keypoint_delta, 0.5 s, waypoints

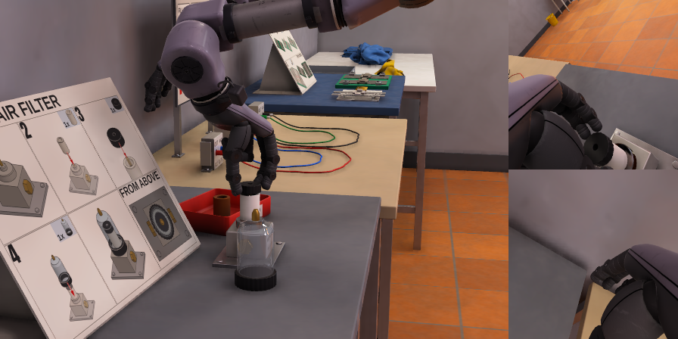R -151 237 1565, 0 100 0, -94 0 34, 96, tips 15 -12 123, 26 105 124, 5 106 125, -16 106 122, -40 102 103. L -6 294 1178, 0 100 -1, -68 -1 -73, 40, tips 15 -19 125, 23 -74 125, 5 -74 125, -11 -40 66, -27 -37 59. Base. Camera 410, 0 23 97, 100 0 0

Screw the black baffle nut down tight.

R500500500t500500500 L501500501565500485437499518t500501500i500500500m500499500r500500500l500500499 B500500500
